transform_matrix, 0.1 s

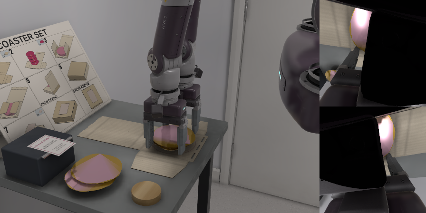R 393 -129 879, -1 1 -100, 100 -8 -1, 76. L 401 -16 878, -2 3 -100, -100 7 2, 76. Base. Camera 165 723 1340, 29 -86 -42, -95 -32 0
right matrix: 0.083 0.996 -0.009 0.393 0.996 -0.083 0.011 -0.129 0.010 -0.009 -1.000 0.879; gripper: 0.076
left matrix: -0.073 -0.997 -0.021 0.401 -0.997 0.073 0.026 -0.016 -0.025 0.023 -0.999 0.878; gripper: 0.076
base: 0.000 0.000 0.000

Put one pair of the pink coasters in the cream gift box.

right matrix: 0.078 0.997 -0.013 0.394 0.997 -0.078 0.016 -0.128 0.015 -0.015 -1.000 0.879; gripper: 0.075
left matrix: -0.077 -0.997 -0.005 0.404 -0.997 0.077 0.000 -0.024 0.001 0.005 -1.000 0.880; gripper: 0.075
